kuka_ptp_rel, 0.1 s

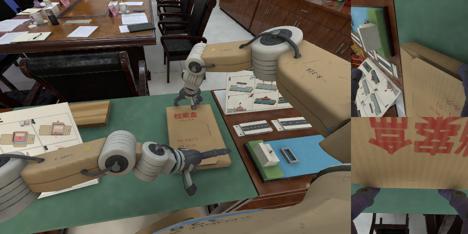R joints 93 22 -115 64 -58 -7 61, 567 -296 43, 33 -10 -94, 29 96 0, 79, tips 0 -48 146, 0 48 147. L joints 66 -7 -93 93 -35 -22 66, 249 -220 92, -2 -78 -63, 18 62 -77, 126, tips 0 75 146, 0 -74 147. Torso joints 495. Base. Head -23 49. Camera 95 -33 561, 61 -26 -75, -39 -92 0

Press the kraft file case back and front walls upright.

R: GRIP(78.9)
